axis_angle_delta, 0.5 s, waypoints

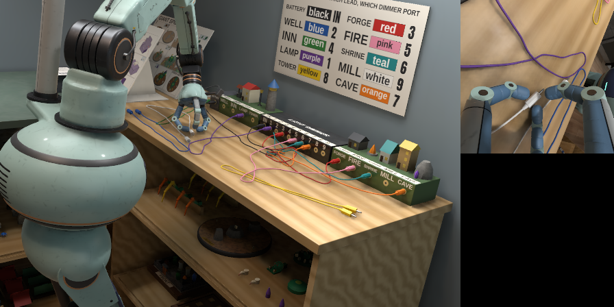R 381 223 16, -18 -55 -82, -95 -13 29, 27, tips 0 -22 132, 19 10 133, -19 11 133. Base. Camera -437 -1158 539, 54 77 -34, 84 -54 11

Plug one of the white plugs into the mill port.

position: 1.1 0.0 -0.8; rotation: -0.51 -0.64 -0.57 0.2; thumb: 0.0 0.0 0.0; index: 0.0 0.0 0.0; middle: 0.0 0.1 0.0
